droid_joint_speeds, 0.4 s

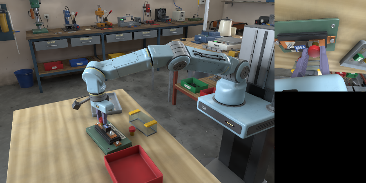R joints -8 67 -37 44 8 92 116, 761 -42 929, 0 1 -100, 33 -95 -1, 28. Torso joints 527. Base. Camera 945 729 1399, -38 -82 -42, -90 43 -2

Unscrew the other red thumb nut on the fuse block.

[0.13, 0.00, 0.42, -0.18, -0.40, 0.00, -1.80, 1.00, 0.000, 0.000, 0.000, 0.000]
